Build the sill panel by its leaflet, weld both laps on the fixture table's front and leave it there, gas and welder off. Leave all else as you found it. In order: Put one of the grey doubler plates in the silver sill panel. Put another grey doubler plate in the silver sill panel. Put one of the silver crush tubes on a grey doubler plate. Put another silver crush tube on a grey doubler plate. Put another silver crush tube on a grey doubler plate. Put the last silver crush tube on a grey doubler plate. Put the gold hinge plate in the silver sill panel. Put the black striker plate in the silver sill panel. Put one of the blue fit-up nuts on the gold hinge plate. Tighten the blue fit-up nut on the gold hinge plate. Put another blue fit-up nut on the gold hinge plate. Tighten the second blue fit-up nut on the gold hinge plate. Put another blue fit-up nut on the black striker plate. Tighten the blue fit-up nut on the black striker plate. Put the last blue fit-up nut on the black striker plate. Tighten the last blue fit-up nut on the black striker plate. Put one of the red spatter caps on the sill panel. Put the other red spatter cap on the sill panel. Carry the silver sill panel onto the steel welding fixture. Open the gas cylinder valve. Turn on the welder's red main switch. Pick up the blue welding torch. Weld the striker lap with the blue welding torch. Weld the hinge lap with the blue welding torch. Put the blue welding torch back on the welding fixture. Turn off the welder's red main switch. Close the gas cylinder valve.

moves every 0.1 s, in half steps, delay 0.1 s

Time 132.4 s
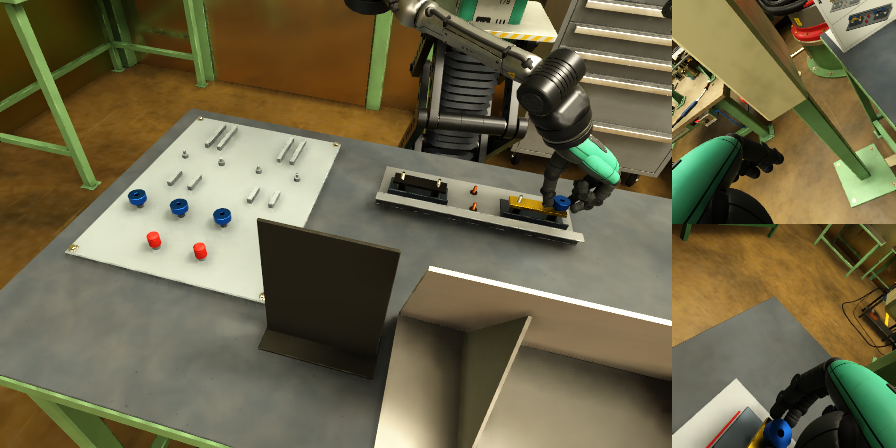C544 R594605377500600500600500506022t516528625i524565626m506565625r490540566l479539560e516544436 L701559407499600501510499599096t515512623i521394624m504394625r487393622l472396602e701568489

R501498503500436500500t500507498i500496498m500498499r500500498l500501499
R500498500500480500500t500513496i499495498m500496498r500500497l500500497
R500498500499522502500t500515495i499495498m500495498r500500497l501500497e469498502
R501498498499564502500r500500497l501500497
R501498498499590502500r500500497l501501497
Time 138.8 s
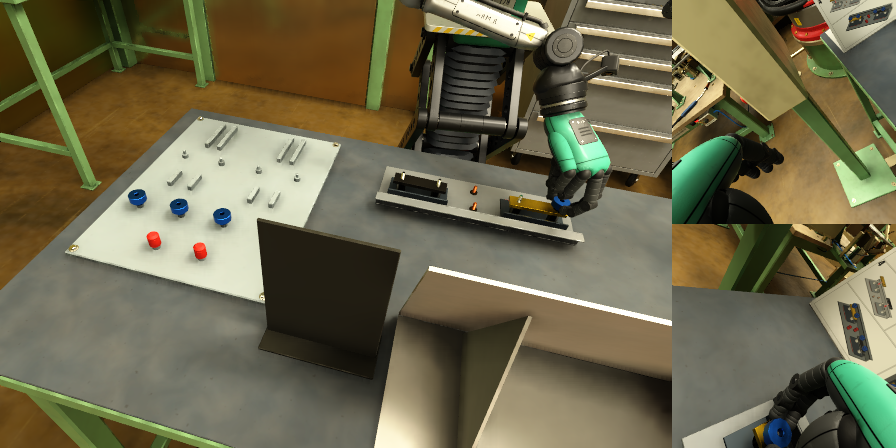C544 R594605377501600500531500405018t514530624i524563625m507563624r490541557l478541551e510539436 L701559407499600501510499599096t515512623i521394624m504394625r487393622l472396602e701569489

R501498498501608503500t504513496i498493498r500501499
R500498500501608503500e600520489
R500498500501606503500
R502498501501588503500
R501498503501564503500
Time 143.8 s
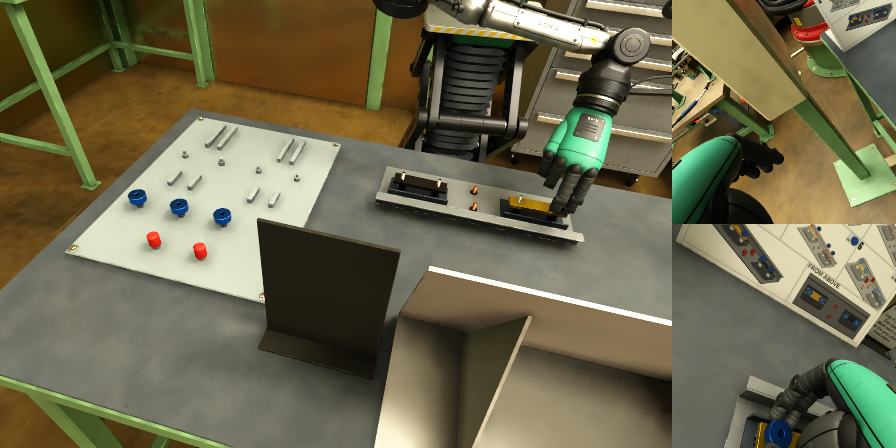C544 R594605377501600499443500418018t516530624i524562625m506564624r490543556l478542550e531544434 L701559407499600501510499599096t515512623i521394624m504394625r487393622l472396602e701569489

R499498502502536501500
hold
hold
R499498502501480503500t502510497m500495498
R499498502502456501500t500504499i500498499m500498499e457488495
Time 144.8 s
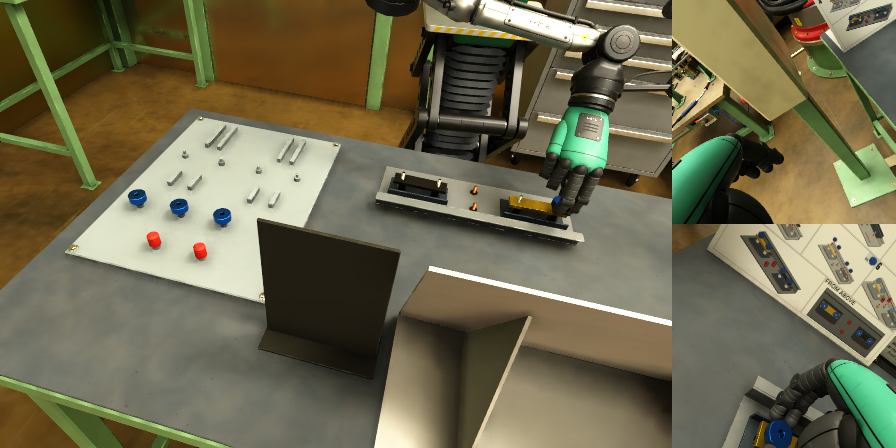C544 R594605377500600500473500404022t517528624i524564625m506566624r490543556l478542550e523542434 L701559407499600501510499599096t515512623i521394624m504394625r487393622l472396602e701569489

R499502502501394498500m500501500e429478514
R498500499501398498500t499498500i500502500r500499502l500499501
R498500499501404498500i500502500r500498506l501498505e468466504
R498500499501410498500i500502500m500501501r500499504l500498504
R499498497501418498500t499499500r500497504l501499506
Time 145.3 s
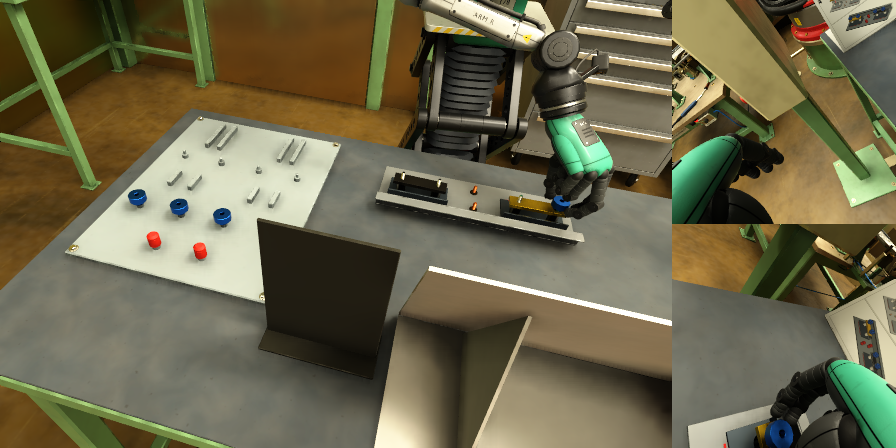C544 R594605377499600500558501419027t516526624i524567625m506568624r490542558l478541552e508536437 L701559407499600501510499599096t515512623i521394624m504394625r487393622l472396602e701569489

R498498499501422498500r500498504
R501498498501422498500l501500504
R500500500501420498500l500500502
R500500500501414498500t500504500i500496500m500495500r500501502
R500500500501404498500
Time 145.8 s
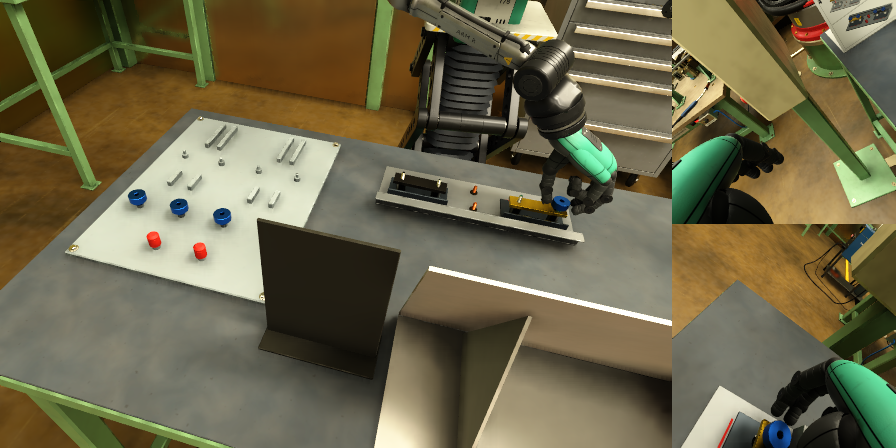C544 R594605377499600500597501475029t515525624i524568625m506569625r490539564l479539559e511539436 L701559407499600501510499599096t515512623i521394624m504394625r487393622l472396602e701568489

R502500501501406498500t500504500i500496500m500495500
R502500501500424500500t500499500i500501500m500499500
R502500501499458502500t500505499i500499500m500498499
R500500500499502502500t500510497i499497499m500496498r500500497l501500498e499492497
R498500499499542502500t501515496i499494498m500495497
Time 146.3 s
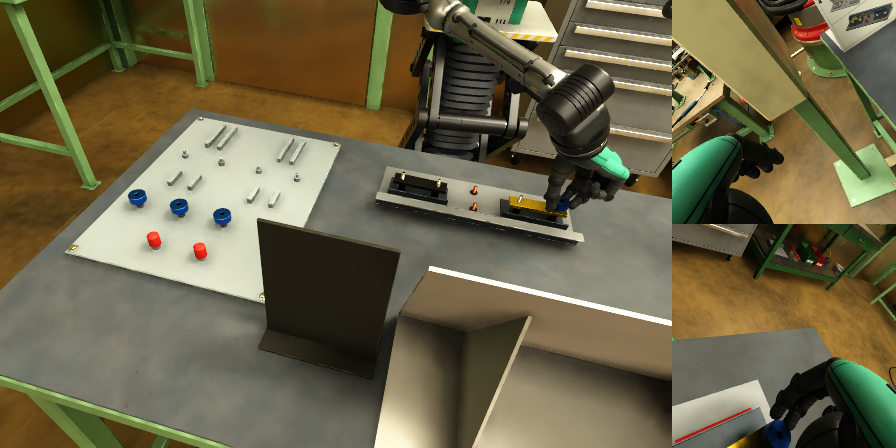C544 R594605377501600500592499540023t515526624i524565625m506563625r490540566l478539559e531542433 L701559407499600501510499599096t515512623i521394624m504394625r487393622l472396602e701568489

R497498501499578502500t501512497i499496499m500497499r500500497l501500497
R499498502500594500500t502512497i500496499m500496499r500500497
R501498503500594500500t502513497i499495499m499495498l500500498e418472516
R502498501498586499500m499494498r500500497l500500498
R502498501498582499500i499494499m500493498l500500498
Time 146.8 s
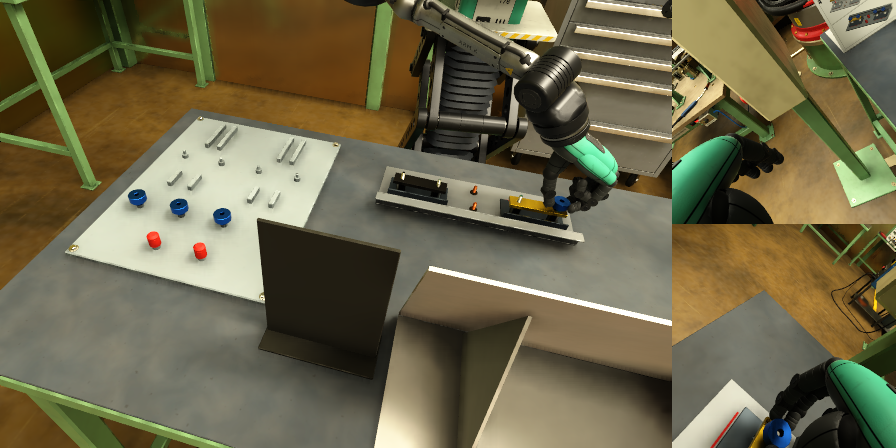C544 R594605377499600500598501481018t515529624i524563625m506562625r490540561l479539556e512539436 L701559407499600501510499599096t515512623i521394624m504394625r487393622l472396602e701568489

R501498503498578499500m500494498r500501497l500501498e480478502
R501500503500576500500e490504504
R502500501500580500500t503513496r500501498l500501498
R502500501500588500500
R502498501497596501500
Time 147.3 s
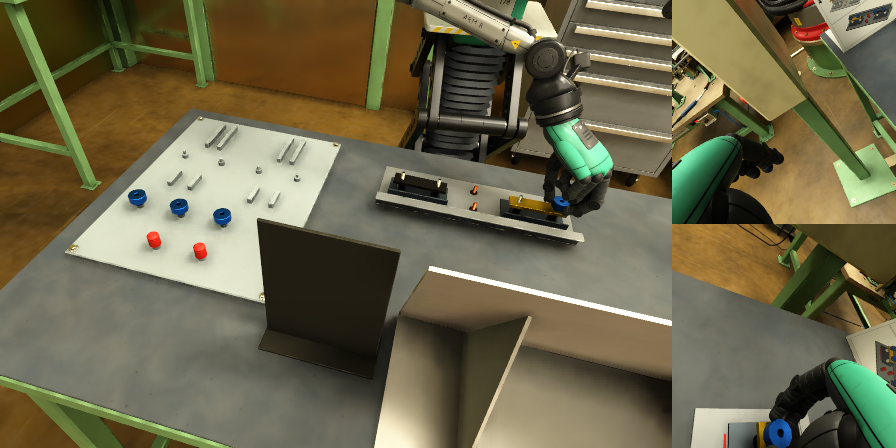C544 R594605377500600501564501423018t514529624i523563625m506562625r490541558l478541553e507536437 L701559407499600501510499599096t515512623i521394624m504394625r487393622l472396602e701569489

R502498501497602501500i499494498r499501499l500501499
R502498501499606502500
R502498501499608502500e584520485
R503498499499608502500t503513497r500502499
R503498499499608502500
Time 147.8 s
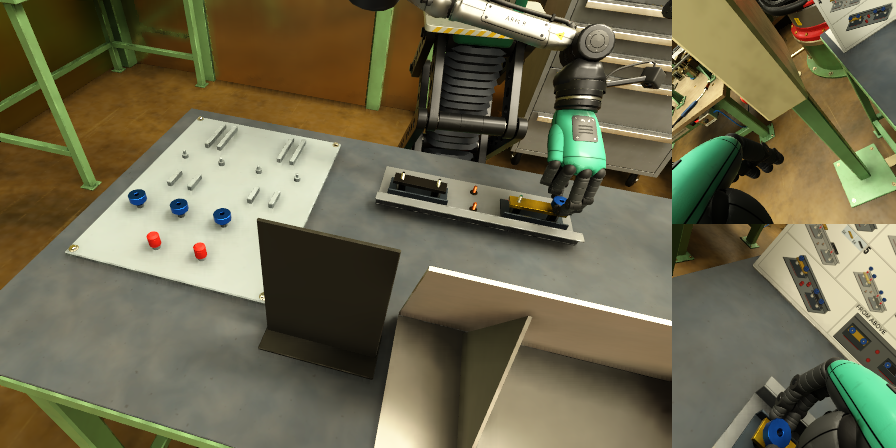C544 R594605377501600501483501401018t515530624i523563625m506562625r490542556l478542551e520542435 L701558407499600501510499599096t515512623i521394624m504394625r487393622l472396602e701569489

R502498501501594503500e596514499
R502498501501572503500
R502498501499546502500
hold
R500498500499506502500
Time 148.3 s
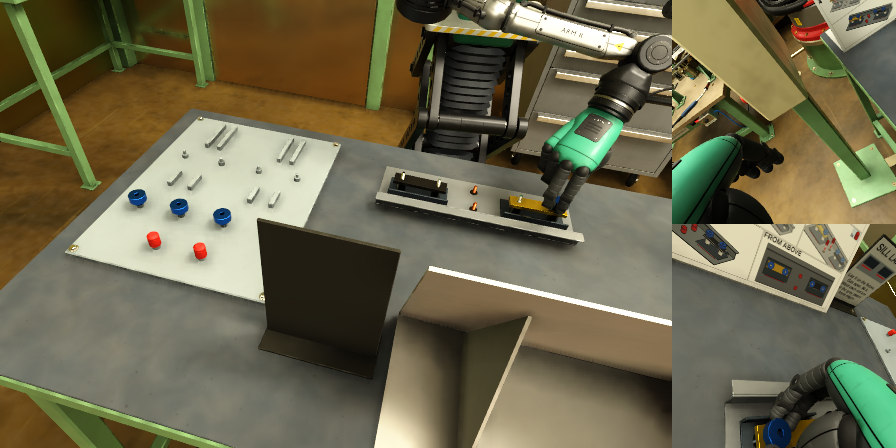C544 R594605377501600500423501436018t515530624i523563625m506562625r490543556l478542551e539545434 L701559407499600501510499599096t515512623i521394624m504394625r487393622l472396602e701568489

hold
hold
hold
hold
R500498500500480500500t502506499i500497499m500497499
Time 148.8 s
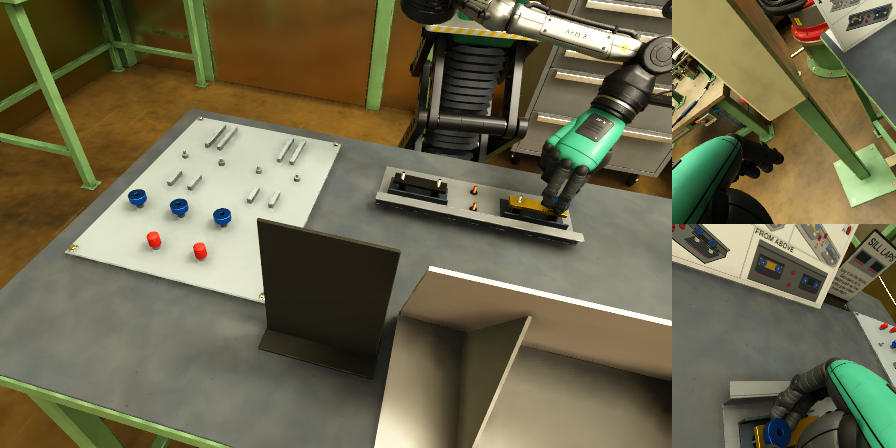C544 R594605377500600500422500438018t515530624i523563625m506562625r490543556l478542551e540545434 L701559407499600501510499599096t515512623i521394624m504394625r487393622l472396602e701568489

R500498500500456500500t500501500i500500501m500499500
R501498498500426500500t500499500i500501500m500501500
R501500498500406500500t499499500i500501500m500502500e411480500
R500500500500396500500t499498499i500502499m500502499
R499500502501394498500t499497500i500503500m500502500e407474509
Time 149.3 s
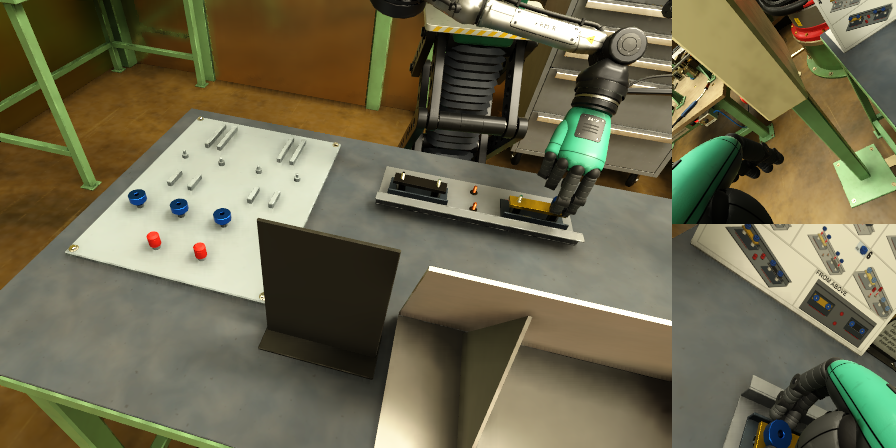C544 R594605377499600500465500406022t516528625i524565625m506564625r490543556l478542551e528544434 L701558407499600501510499599096t515512623i521394624m504394625r487393622l472396602e701568489

R497500501501394498500t499497500m500503500
R498500499501394498500t500498500
R498498499501400498500i500501500m500502500r500499502l500500503e447476513
R498500499501404498500i500501500r500498506l501498505e468464504
R498498499501412498500i500501500r500498504l500499503
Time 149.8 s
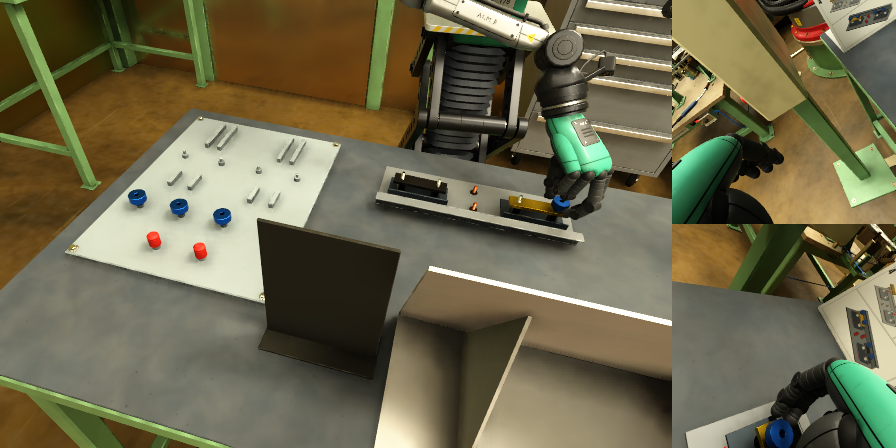C544 R594605377499600500552501414028t515525624i524568625m506568625r490543557l478542553e509538437 L701558407499600501510499599096t515512623i521394624m504394625r487393622l472396602e701568489

R499498497501418498500r500498506l501498504
R499498497501422498500m500501500r500499505l501499504
R501500498502422496500l501499503
R500500500501420498500r500500502l500500502
R500500500501414498500t500504500i500495500m500496500
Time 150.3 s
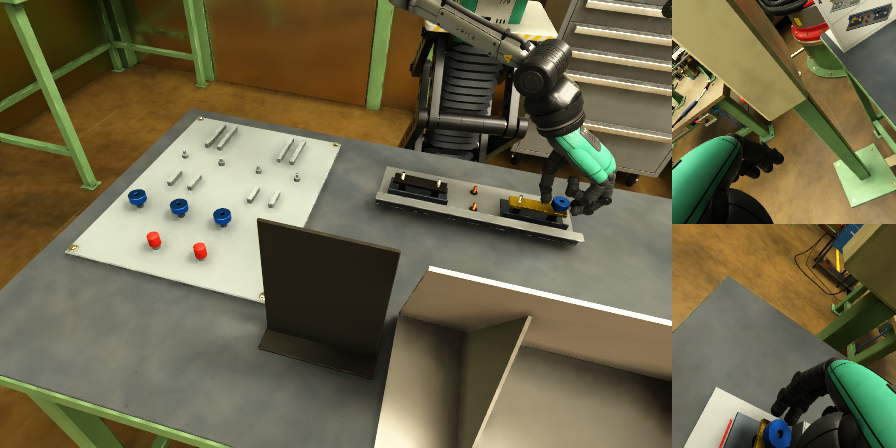C544 R594605377500600500595500468029t515525624i524569625m506569625r490540565l479539559e509537437 L701559407499600501510499599096t515512623i521394624m504394625r487393622l472396602e701568490

R500500500500404500500r500500501
R502500501501406498500t500504500i500495500m500496500
R502498501501424498500t500501500i500499500m500499500
R501500503500458500500t500504499i500498499m500499499r500500499
R500500500499502502500t500510497i499496498m500497498r500500497l501500497e494492498
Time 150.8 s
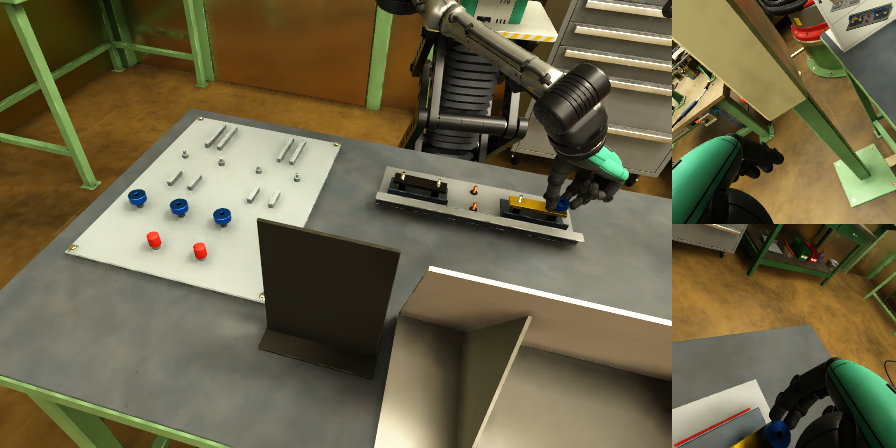C544 R594605377501600501592499538022t516527624i524563625m506565625r490540566l478539560e528542433 L701559407499600501510499599096t515512623i521394624m504394625r487393622l472396602e701568489

R498500499498546504500t501515496i499494498m500495498
R498500499499582502500r500500497
R500498500499598502500i499495499m500496499r500500497l501500498
R500498500500594500500i499494499m500495499l501500498e424470516
R500498500500586500500r500500497l500500498
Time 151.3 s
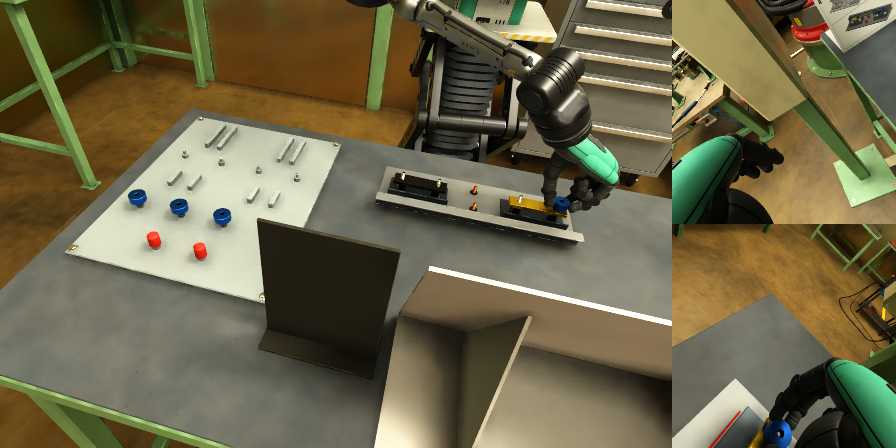C544 R594605377499600500599501486018t515530624i523562625m506563624r490540562l479539556e515541435 L701558407499600501510499599096t515512623i521394624m504394625r487393622l472396602e701569489

R500500500498580499500i499494498l500500498e465466505
R502500501498580499500r500501497l500500498e477500508
R500500500501580498500e489530511
R500500500501588498500t504512497r500501498l500501498
R498500499500598500500
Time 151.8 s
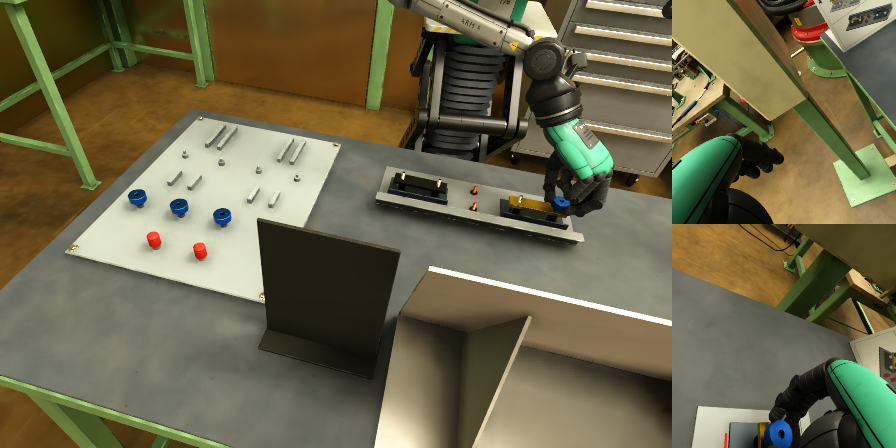C544 R594605377500600500568500426018t513530624i524561625m506563625r490541558l479539553e507538438 L701559407499600501510499599096t515512623i521394624m504394625r487393622l472396602e701569489

R501500498499608502500
R499500497501612503500t506511497m500494497r499501499l500501499
R498498499501614503500e582524484
R498498499501614503500
R498498499499600502500t508512497r500502499l500501500
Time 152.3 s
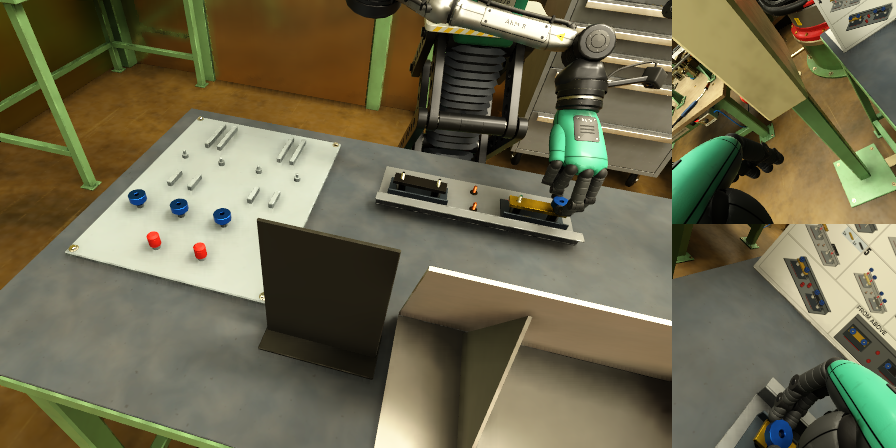C544 R594605377500600500473500404018t512529624i524562625m506562624r490542556l478541551e522546435 L701559407499600501510499599096t515512623i521394624m504394625r487393622l472396602e701568489

R501500503499574502500
R499500502501544503500
R498500504502520501500t503510497
R497500503t502511497m499492498
hold
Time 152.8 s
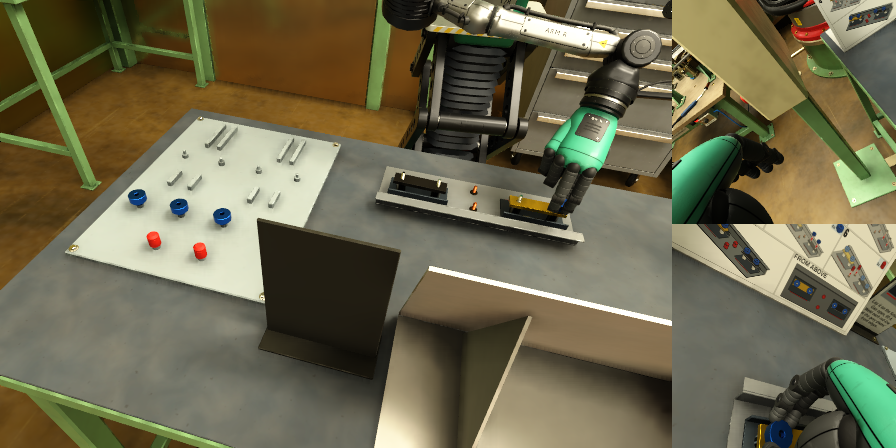C544 R594605376501600500441500420017t517530624i524561625m506565624r490543556l478542551e532548435 L702559407499600501510499599096t515512623i521394624m504394625r487393622l472396602e701568489

hold
R497500501502516501500e519494497
R497500501502532501500
R498500504502538501500
R498500504502534501500e535496499
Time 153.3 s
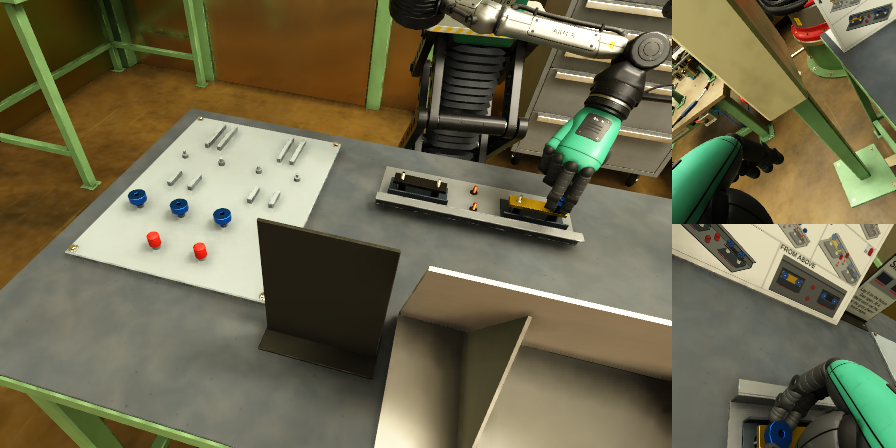C544 R594605376500600500430500428017t516530624i524561625m505563625r490543556l478542551e536548435 L701559407499600501510499599096t515512623i521394624m504394625r487393622l472396602e701568489

R498500504502522501500
hold
R497500503500504500500
hold
Rt506511497m500493497
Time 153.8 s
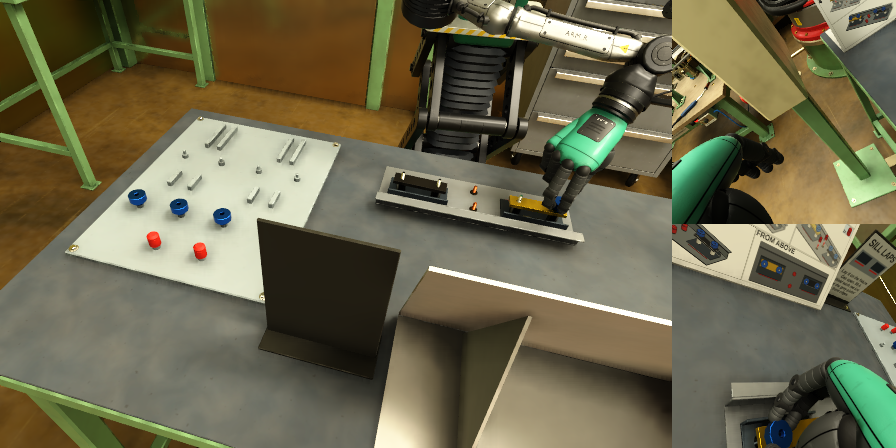C544 R594605376500600500422500438017t515530624i524561625m505564625r490543556l478542551e540547435 L701559407499600501510499599096t515512623i521394624m504394625r487393622l472396602e701568489

Rt503506498i499497499m500496498
Rt499500500i500499500m500499500
Rt500499500i500501500m500501500
R498500504t500499500i500502500m500502500
Rt501499500i500502500m500503500
Rt500498500i500502500m500503500
Rt500497500i499503500m500503500
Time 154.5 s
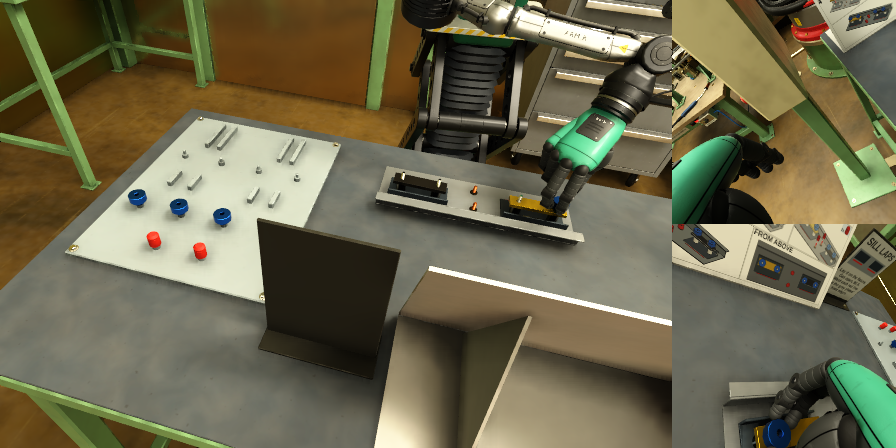C544 R594605377500600500421500438022t514528624i525564625m505566625r490543556l478542551e540547435 L701559407499600501510499599096t515512623i521394624m504394625r487393622l472396602e701568489

Ri499503500
Rr500499501l500499501
Rt501499500i500502500m500501500r500499502l500500503
R500490500500498500500t501499500i500502500m501501500r500498506l500499504
R500474500r500499504l501498506e492482492
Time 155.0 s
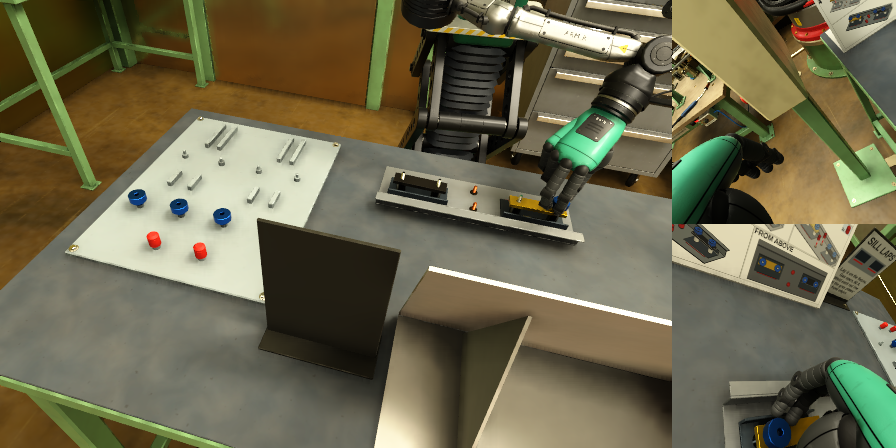C544 R594605377500600500421500438029t515525624i524568625m505569625r490542557l478542553e540547435 L701559407499600501510499599096t515512623i521394624m504394625r487393622l472396602e701568489

R486460498500490500500t500497500i500503500m501503500r500499506e470472488
R462452497500480500500r500499505l500500502e437470489
R431460495500474500500r500499503l500500502e406476498
R404478492500474500500r500500502e388484508
R385494491500476500500r500500501e379490519
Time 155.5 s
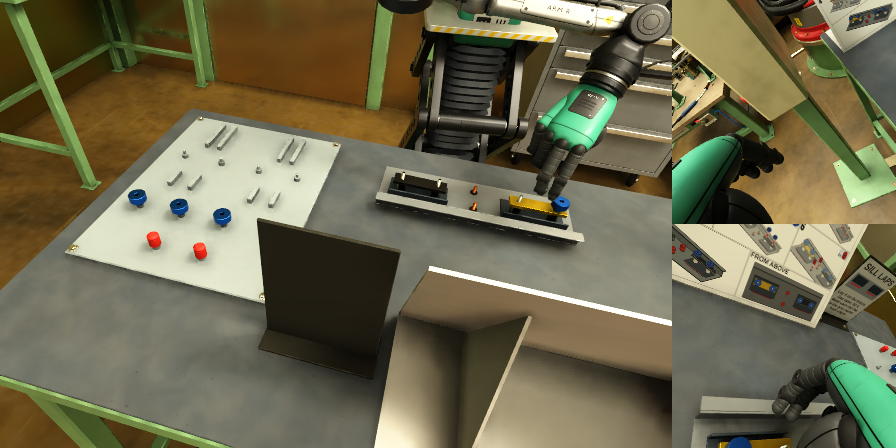C544 R585596376500600500431500428035t515522624i524571625m507572625r490540565l478540559e529542433 L701559407499600501510499599096t515512623i521394624m504394625r487393622l472396602e701568489

R381500489502478501500l501499501e381490531
R381500489502480501500e389488538
R383498490500480500500e395484545
R382500492500480500500e401484552
R380498491500480500500e408484559
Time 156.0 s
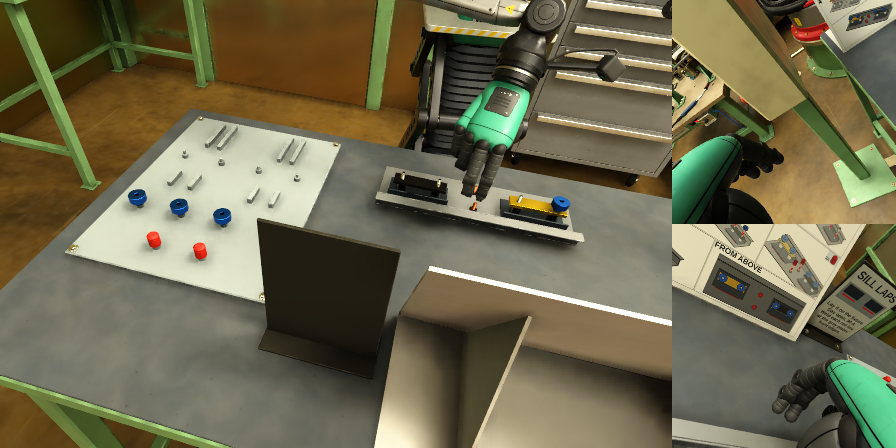C544 R555596374500600500446500416035t515522624i524572625m507572625r490540566l479539560e500539441 L701559407499600501510499599096t515512623i521394624m504394625r487393622l472396602e701569489

R381498489500480500500e416484562
R381500489500480500500e426484563
R382502492500478500500e434484566
R381498489500478500500e439482568
R382500492500480500500e451484562
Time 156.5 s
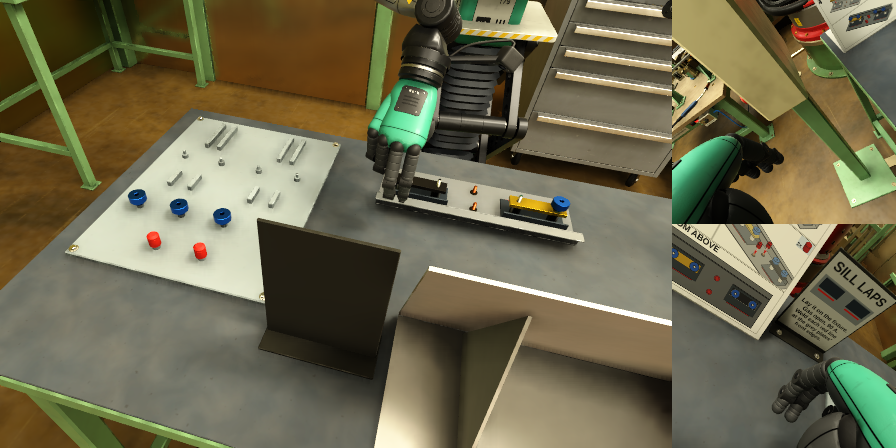C544 R523595371500600500464500407035t515522624i524572625m507572625r490540566l479539560e477534460 L701558407499600501510499599096t515512623i521394624m504394625r487393622l472396602e701568489

R380500491500480500500e459486557
R383498490498480499500
R381498489500480500500
R382500492500480500500
R380498491500480500500
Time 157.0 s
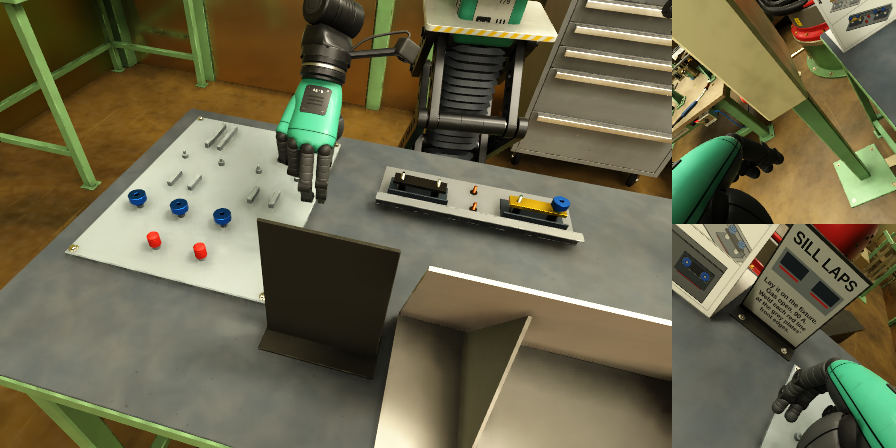C544 R496595369500600500479500402035t515522624i524572625m507572625r490540566l479539560e470531470 L701559407499600501510499599096t515512623i521394624m504394625r487393622l472396602e701568489

R382502492498478499500
R385508491498478499500
R397516492500480500500
R421524493500484500500
R450522496499488502500e505506487
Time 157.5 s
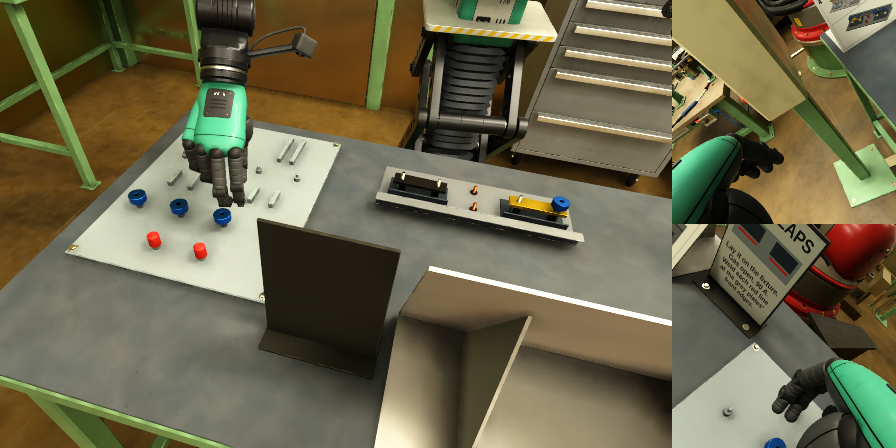C544 R468598367501600500497500400035t515522624i524572625m507572625r490540566l479539560e468531474 L701558407499600501510499599096t515512623i521394624m504394625r487393622l472396602e701568489

R477512497
hold
hold
R501500503500500500500
hold
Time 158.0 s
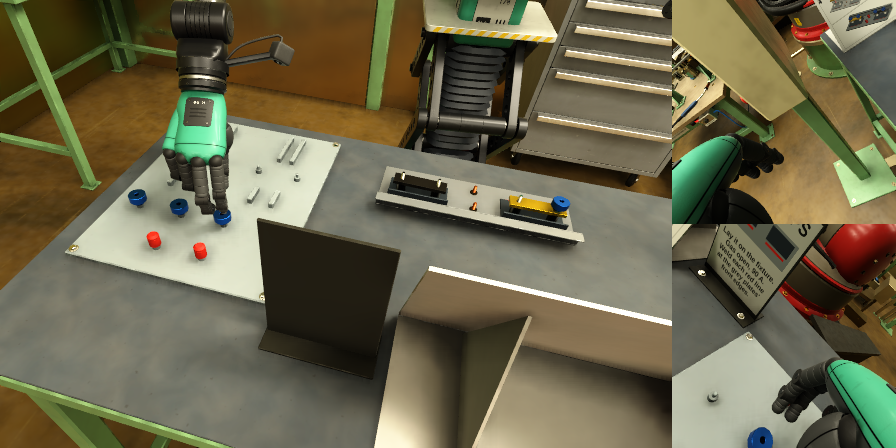C544 R463600367500600500500500400035t515522624i524572625m507572625r490540566l479539560e469532472 L701559407499600501510499599096t515512623i521394624m504394625r487393622l472396602e701569489

R500500500
R500502500
R500512500
R498526499
R498532499
R498532499t500502500i500498500m500498500
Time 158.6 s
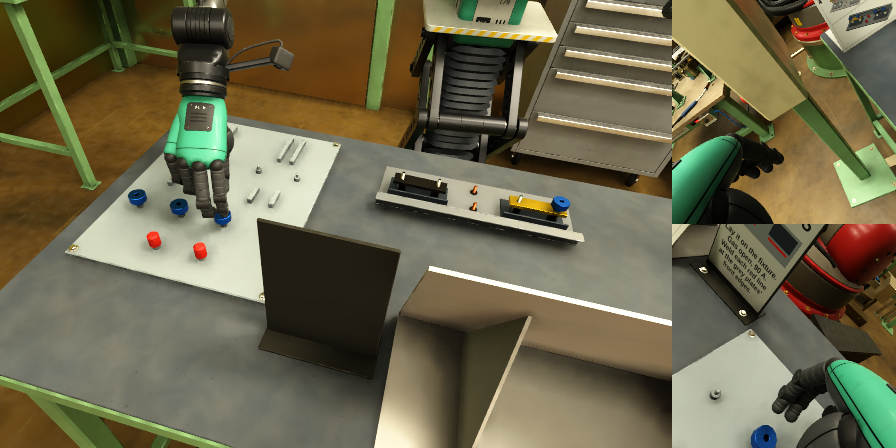C544 R463602367500600500500500400035t515522624i524572625m507572625r490540566l479539560e470533472 L701559407499600501510499599096t515512623i521394624m504394625r487393622l472396602e701569489

R500530500i500499500m500499500
R500526500t501506499i500498500m500497499r500500498l500501498
Rt500499500i500501500m499500500r499500500l500500499
R500506500t500503500i500499500m500498500r500500499
Rt500499501m500499501r500500501l500500501
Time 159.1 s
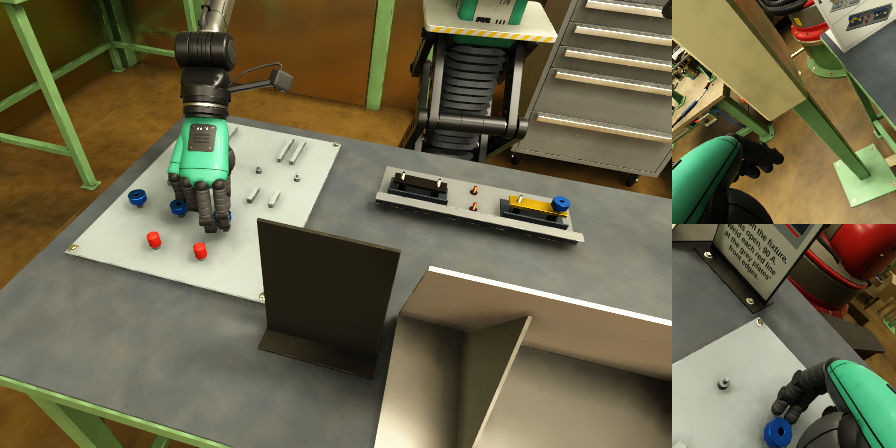C544 R463609367500600500500500400029t515526624i524570625m506570624r490540565l479539559e471536471 L701559407499600501510499599096t515512623i521394624m504394625r487393622l472396602e701569489

Rt500503500i500496500m500496500
Rt500504500i500496500m500496500
Ri500496500m500495500
Rt500503500i500496500m500496500
Rt499500500i500501500m499500500
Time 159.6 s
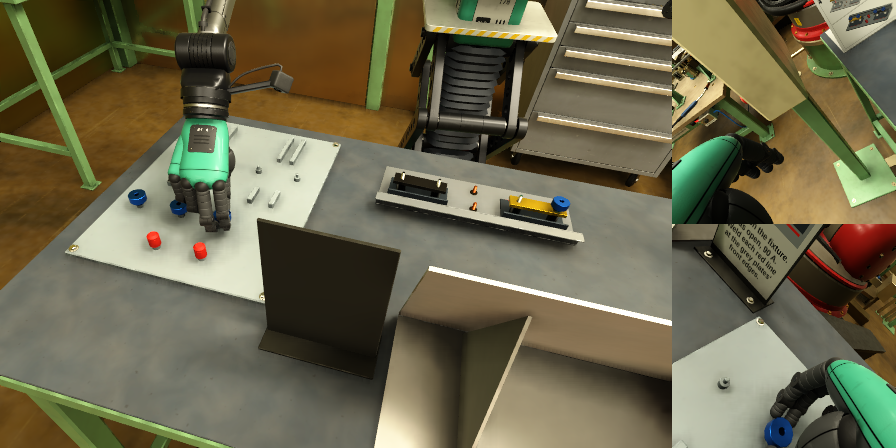C544 R463609367500600500500500400022t515529624i524566625m506565625r490540566l478539560e471536470 L701559407499600501510499599096t515512623i521394624m504394625r487393622l472396602e701569489

Rt500505499i499499500m500499499r500500499l501500499
Rt500504499r500500497l501500497
Rt500504499m500498499
Rt500504499i500497499m500497499r500500497l500500497
Rt500505499r500500497
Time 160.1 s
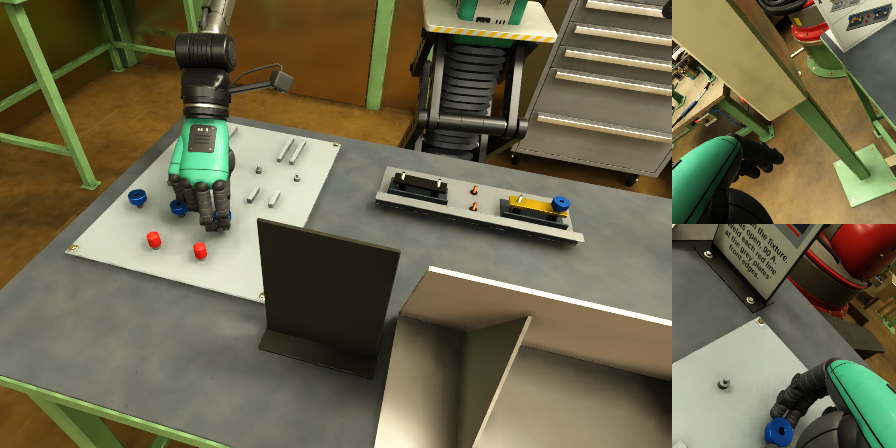C544 R463609367500600500500500400020t515530624i523566625m506565625r490540563l479539557e471536470 L701559407499600501510499599096t515512623i521394624m504394625r487393622l472396602e701569489

Rt500506499i500496499m500496499l500500498
Rr500500497l501501498
Rt501507498l501501498
Rt501508498m500496499r500501497l500501498
Ri499496499l500501498
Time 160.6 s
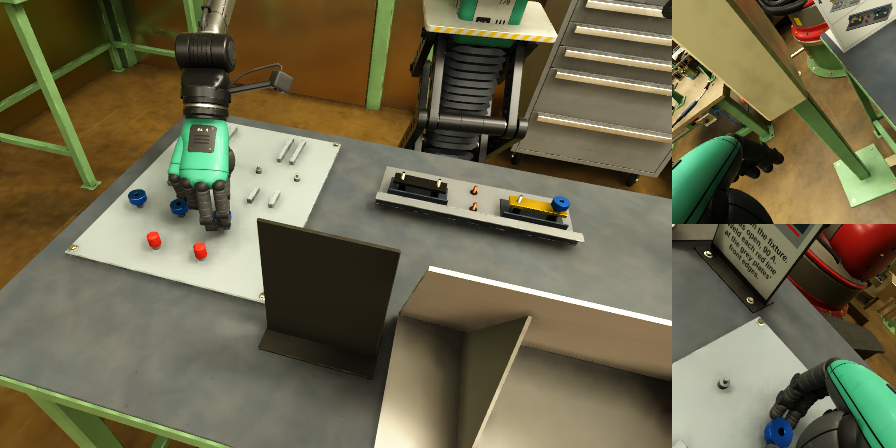C544 R463609367500600500500500400019t515530624i524565625m506564625r490540559l479540554e471536470 L701559407499600501510499599096t515512623i521394624m504394625r487393622l472396602e701569489

Rr500501498
R503500499r500501499l500501499
Rt501508498r500501499l500501499
Ri500495499
Rt501509498r499501499
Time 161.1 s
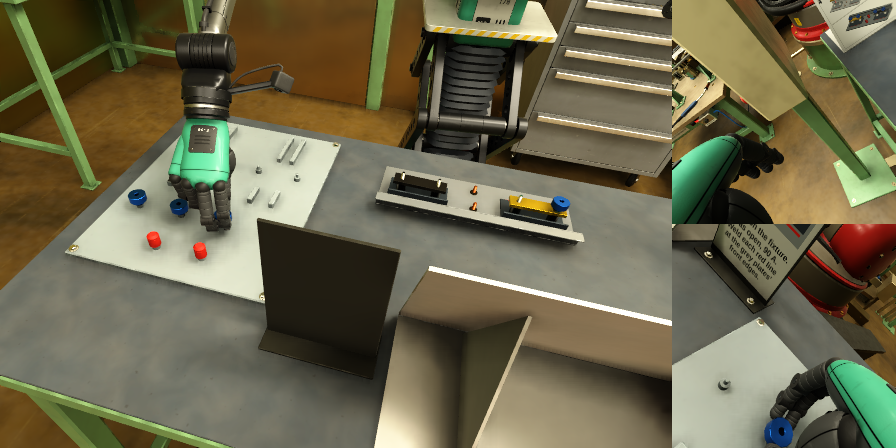C544 R463610367500600500500500400019t515530624i523565625m506564625r490542557l478542551e471536470 L701559407499600501510499599096t515512623i521394624m504394625r487393622l472396602e701569489

hold
R500496500m500495499r500501499
R500484500
R500466500500496500500
R506450500500482500500
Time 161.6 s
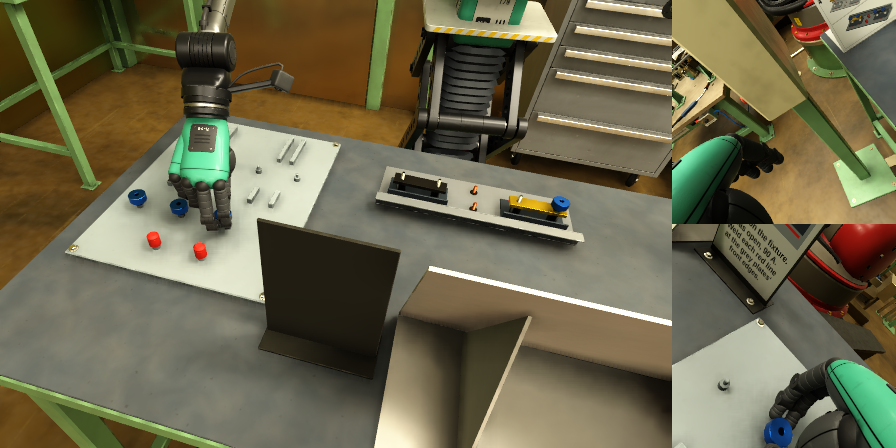C544 R463609367500600500500500400018t515530624i524564625m506563625r490543556l478542551e471536471 L701559407499600501510499599096t515512623i521394624m504394625r487393622l472396602e701569489

R516446504500470500500
R533450505500462500500t501510498m500495498
R553460507500460500500t501510497
R577476508501458498500e500492500
R593490511501458498500e502496496
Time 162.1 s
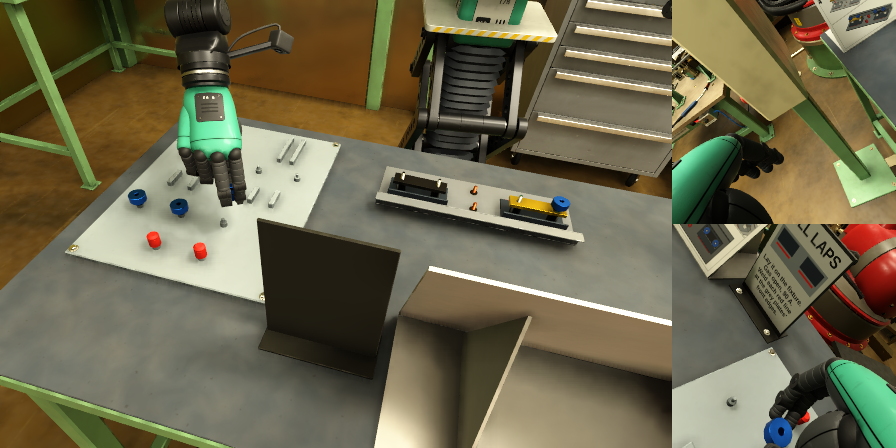C544 R469597367499600500525500403018t515530624i524564625m507563625r490543556l478542551e470533472 L701559407499600501510499599096t515512623i521394624m504394625r487393622l472396602e701569489

R601498512500460500500e503500493
R603500513500460500500e506504492
R603500513501460498500
R603500513501458498500
R602500514500458500500
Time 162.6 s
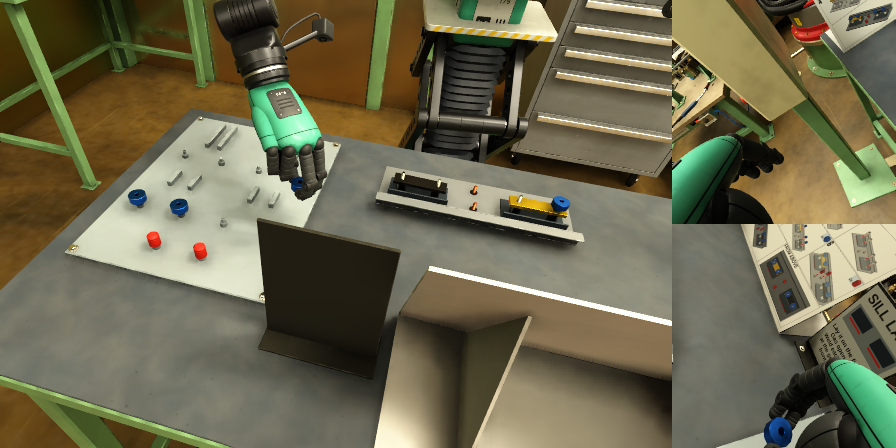C544 R494596370500600500557500418018t515531624i524564625m507563625r490543556l478542551e471533470 L701558407499600501510499599096t515512623i521394624m504394625r487393622l472396602e701568490

R603500513500460500500
R603500513500460500500
R603500513501460498500e524506464
R603498513501458498500e527504461
R603498513500460500500e530506458
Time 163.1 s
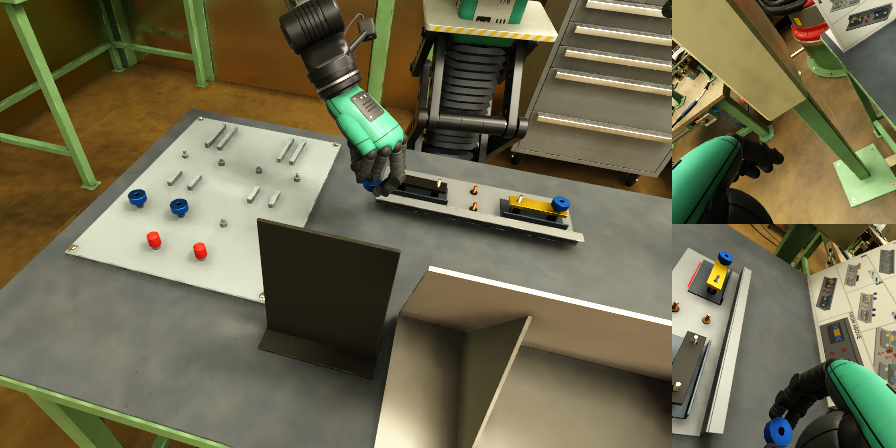C544 R520596373500600499582500443018t515531624i524564625m507563625r490543556l478542551e475536464 L701559407499600501510499599096t515512623i521394624m504394625r487393622l472396602e701568490

R603498513500460500500e537512457
R603498513500460500500e543510455
R603498513501458498500e548508453
R602500514501458498500
R601500512500460500500
